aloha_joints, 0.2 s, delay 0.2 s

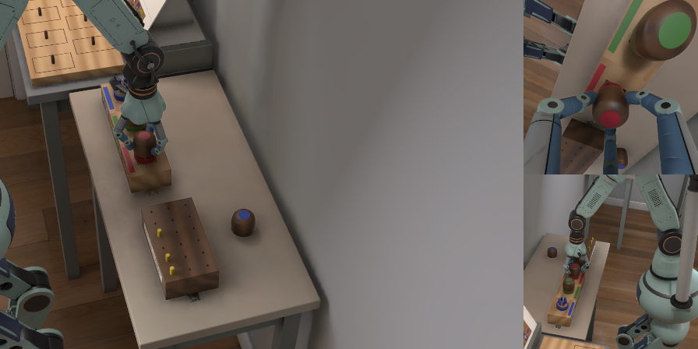R joints -7 18 124 -3 29 9, 372 44 99, 0 -1 -100, 100 0 0, 47, tips 0 -31 146, 27 16 146, -28 16 146. Torso joints 271. Base. Camera 85 -1274 1427, 28 63 -72, 94 -33 7
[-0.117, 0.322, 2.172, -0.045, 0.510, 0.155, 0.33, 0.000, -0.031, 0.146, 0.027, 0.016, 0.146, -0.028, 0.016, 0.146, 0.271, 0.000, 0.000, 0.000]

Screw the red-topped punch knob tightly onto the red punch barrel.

[-0.119, 0.329, 2.173, -0.040, 0.504, 1.019, 0.23, 0.000, -0.016, 0.141, 0.008, 0.003, 0.138, -0.008, 0.003, 0.138, 0.271, 0.000, 0.000, 0.000]
